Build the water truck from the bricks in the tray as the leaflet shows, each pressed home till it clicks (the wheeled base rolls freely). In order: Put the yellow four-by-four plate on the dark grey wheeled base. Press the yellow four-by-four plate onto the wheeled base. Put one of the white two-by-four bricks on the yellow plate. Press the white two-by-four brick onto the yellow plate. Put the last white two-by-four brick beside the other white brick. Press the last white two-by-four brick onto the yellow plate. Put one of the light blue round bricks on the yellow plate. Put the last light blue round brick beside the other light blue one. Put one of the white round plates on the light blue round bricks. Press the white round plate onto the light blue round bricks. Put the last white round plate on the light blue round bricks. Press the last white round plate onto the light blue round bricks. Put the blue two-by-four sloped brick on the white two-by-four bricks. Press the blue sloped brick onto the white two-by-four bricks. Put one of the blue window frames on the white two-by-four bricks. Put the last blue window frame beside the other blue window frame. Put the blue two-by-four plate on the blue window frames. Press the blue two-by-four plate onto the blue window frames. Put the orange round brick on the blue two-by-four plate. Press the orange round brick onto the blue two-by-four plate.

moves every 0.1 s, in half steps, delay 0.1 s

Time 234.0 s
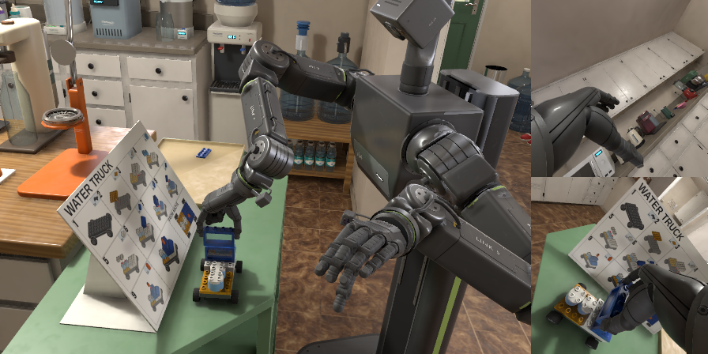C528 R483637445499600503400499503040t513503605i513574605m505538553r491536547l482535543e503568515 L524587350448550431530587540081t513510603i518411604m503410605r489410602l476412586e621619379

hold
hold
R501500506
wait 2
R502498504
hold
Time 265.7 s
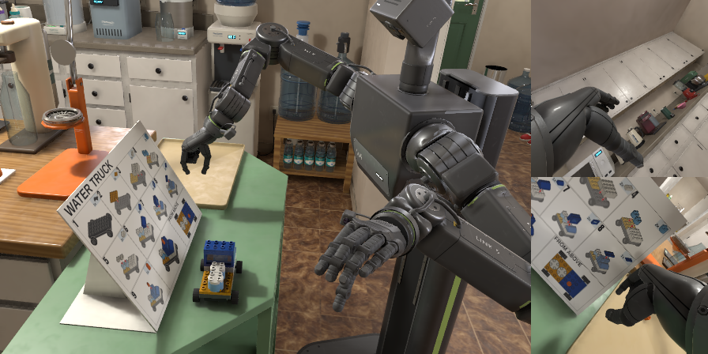C528 R460639521500600499400500491017t513519605i513560606m506536563r492534556l482533550e509572591 L524587350448550431530587540081t513510603i518411604m503410605r489410602l476412586e622619379

R446522633500494500500
R437520628500494500500e547544554
R426520622502494501500
R417522615502494501500
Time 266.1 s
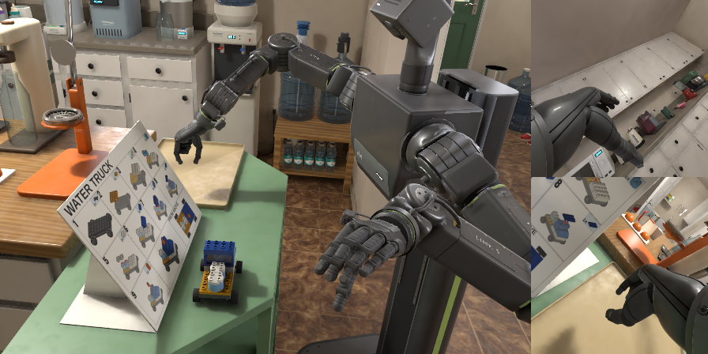C528 R451643542500600499401500487017t513519605i513560606m506536563r492534556l482533550e519580604 L524587350448550431530587540081t513510603i518411604m503410605r489410602l476412586e622619379

R411526603502494501500
R420538585
R436550564500496503500
R460556540
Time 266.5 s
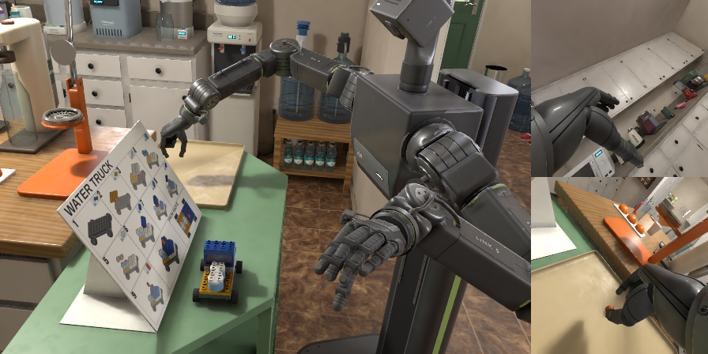C528 R437647559501600500401501484017t513519605i513560606m506536563r492534556l482533550e519584606 L524587350448550431530587540081t513510603i518411604m503410605r489410602l476412586e622619379

R480552520
R492540507
R499526502
hold
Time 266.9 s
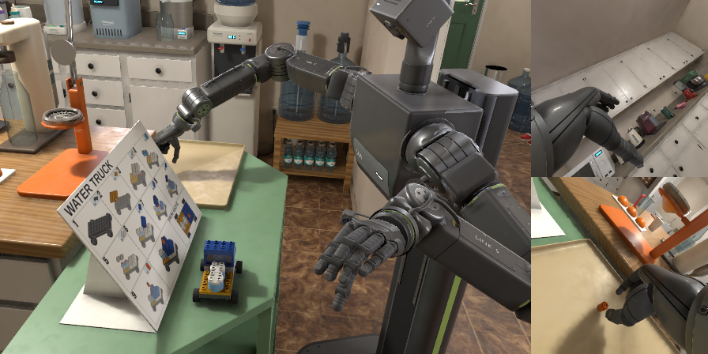C528 R432656564500600500401500483017t513519605i513560606m505536563r492534556l482533550e517587604 L524587350448550431530587540081t513510603i518411604m503410605r489410602l476412586e622619379

hold
hold
hold
hold
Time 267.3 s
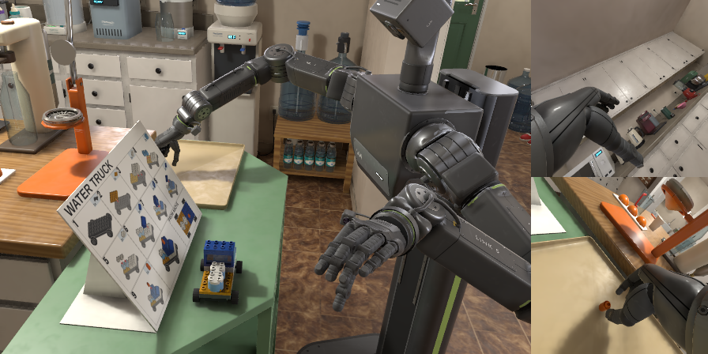C528 R432658564500600500401500483017t513519605i513560606m506536563r492534556l482533550e517588603 L524587350448550431530587540081t513510603i518411604m503410605r489410602l476412586e622619379

hold
hold
R501498498
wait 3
R503506500
R502514501
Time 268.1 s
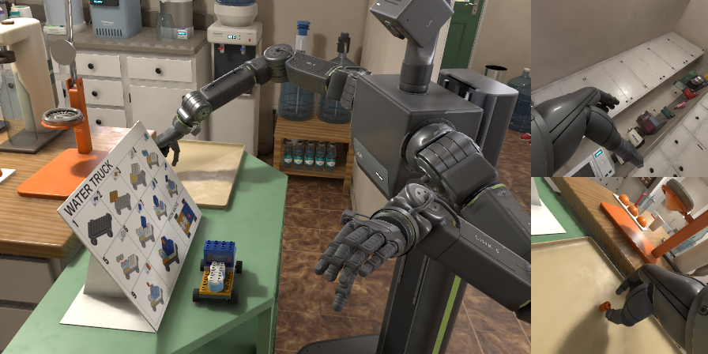C528 R432658564500600500401500483017t513519605i513560606m506536563r492534556l482533550e516588603 L524587350448550431530587540081t513510603i518411604m503410605r489410602l476412586e622619379

R502524501
R502528501
R502530501e490504490
R503526500
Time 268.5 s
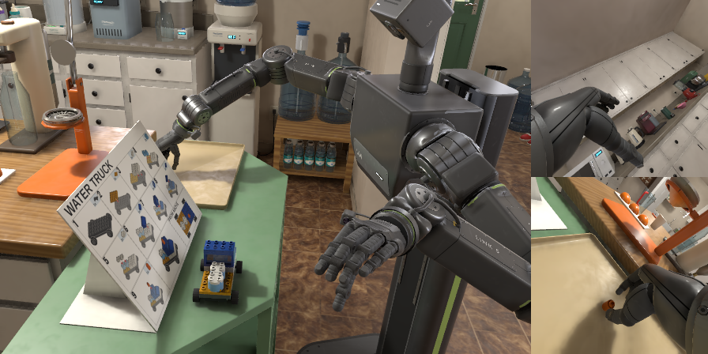C528 R432661564500600500402500483017t513519605i513560606m505536563r492534556l482533550e516589603 L524587350448550431530587540081t513510603i518411604m503410605r489410602l476412586e622619379

R501518498
R503512500
R502506501
hold
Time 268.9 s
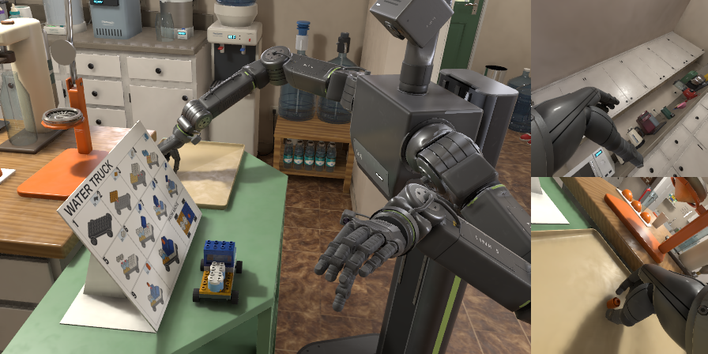C528 R432665563500600500401500483017t513519605i513560606m505536563r492534556l482533550e515590602 L524587350448550431530587540081t513510603i518411604m503410605r489410602l476412586e622619379

R502500501
Rt500503500i500496500
Rt500506500i500494500
Ri500494500
Rt500505500i500493500
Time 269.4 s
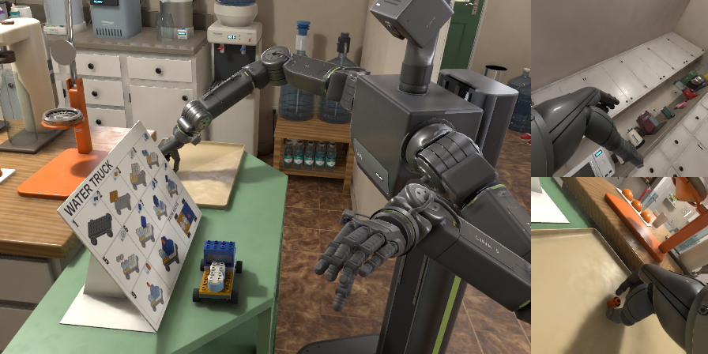C528 R432665564500600500401500483013t513521605i513557606m506536563r492534556l482533550e515590602 L524587350448550431530587540081t513510603i518411604m503410605r489410602l476412586e622619379

Rt500504500i500493500
Rt500504500i501493500
Rt500501500i501497500
Rt500502499i501497498m500500499r500500499
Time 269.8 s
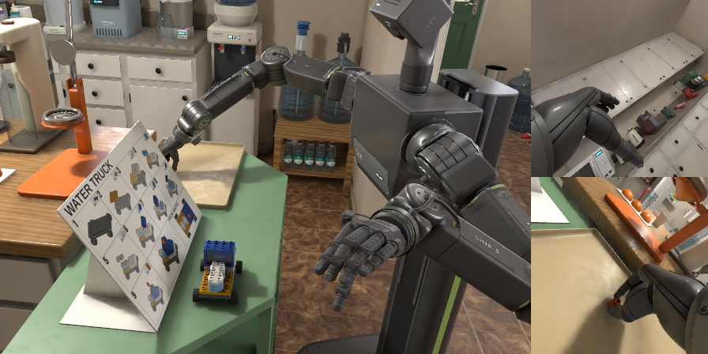C528 R432665564500600500401500483006t513525605i513551606m506536563r492534556l482533550e515590602 L524587350448550431530587540081t513510603i518411604m503410605r489410602l476412586e622619379

Ri500497498m500500498r500500498l500500499
hold
hold
hold
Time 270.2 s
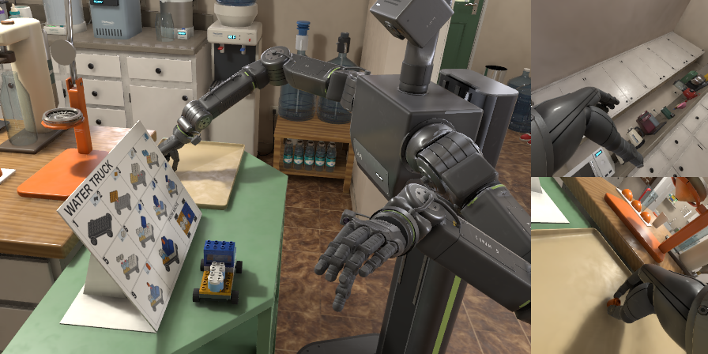C528 R432665564500600500401500483006t513525604i513550605m506536561r492534555l482533549e515590602 L524587350448550431530587540081t513510603i518411604m503410605r489410602l476412586e622619379

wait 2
R502494501t501506499i501495499m500500498r500501499l500501499
R502488501t501507498i501494498r500500498l501501498
R502480501m500500497
R503476500m500500497r500500498l500500498
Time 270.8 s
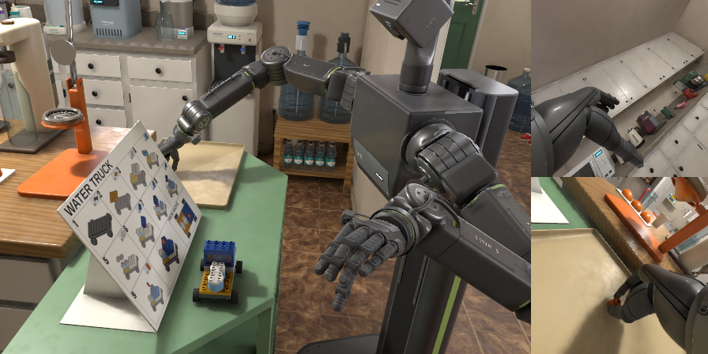C528 R432664564500600500401500483005t513525604i513550605m506536560r492534553l482533548e515590602 L524587350448550431530587540081t513510603i518411604m503410605r489410602l476412586e622619379

R503470500r500500498l500500498
R503466500
R501464498
R502468501m500501499r500501499
